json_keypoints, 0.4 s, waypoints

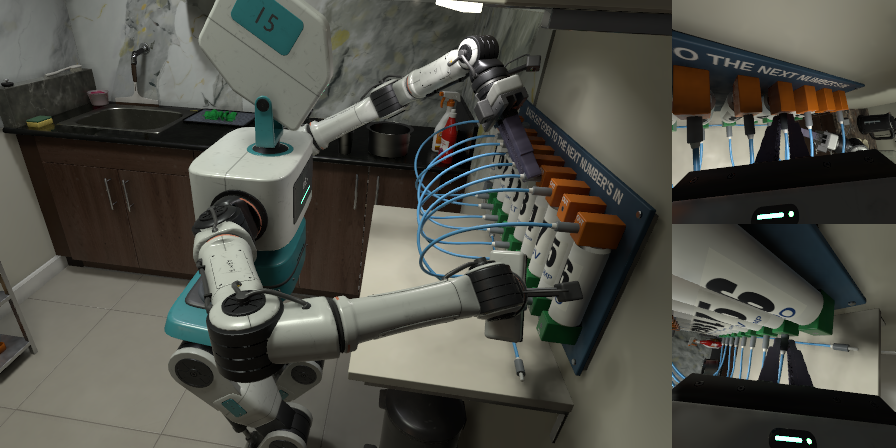R 585 -232 120, 43 71 -55, -1 -61 -79, 13. L 591 -93 307, 42 -56 -71, -1 -79 61, 13. Base. Camera 326 -860 582, -10 87 -48, 99 14 4
{"right": {"points": [533.1, -317.6, 186.6, 585.0, -222.1, 133.2, 584.8, -242.4, 106.9]}, "left": {"points": [540.0, -25.9, 392.4, 590.8, -105.9, 316.8, 591.0, -79.6, 296.5]}, "base": [0.0, 0.0, 0.000]}

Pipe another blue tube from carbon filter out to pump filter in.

{"right": {"points": [530.8, -317.6, 187.2, 582.3, -217.1, 139.7, 582.0, -247.4, 100.8]}, "left": {"points": [538.0, -25.7, 392.9, 588.4, -118.8, 327.1, 588.6, -65.6, 286.3]}}
